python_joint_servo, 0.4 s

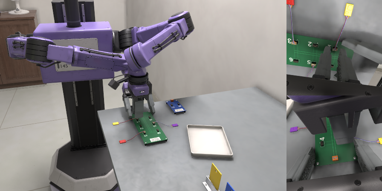R joints 104 -22 76 79 25 98 73, 467 231 21, 78 8 -62, 11 -99 0, 79. L joints 126 47 58 103 83 97 -66, 497 212 43, 0 0 -100, -99 -10 0, 17. Torso joints 562. Camera 1236 74 519, -86 18 -48, 20 98 1
right.servo_j([1.816, -0.384, 1.333, 1.387, 0.438, 1.703, 1.282])
right.gripper.move(0.079)
left.servo_j([2.196, 0.815, 1.011, 1.798, 1.445, 1.697, -1.155])
left.gripper.move(0.017)
torso.move(0.562)

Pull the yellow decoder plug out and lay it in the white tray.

right.servo_j([1.796, -0.386, 1.326, 1.374, 0.451, 1.694, 1.274])
right.gripper.move(0.069)
left.servo_j([2.167, 0.818, 1.005, 1.806, 1.435, 1.661, -1.124])
torso.move(0.561)
